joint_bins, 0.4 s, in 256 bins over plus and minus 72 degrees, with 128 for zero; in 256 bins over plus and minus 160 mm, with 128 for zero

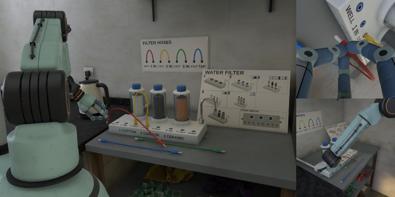R joints -60 57 80 -57 59 137, 431 427 102, 57 -36 -74, 56 -48 67, 3, tips 0 -6 144, 10 4 145, -11 3 145. Torso joints 318. Base. Camera -201 -546 495, 66 70 -27, 71 -70 -6

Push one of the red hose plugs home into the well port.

127 142 115 103 139 104 0 128 128 128 128 128 128 128 128 128 128 128 128 128
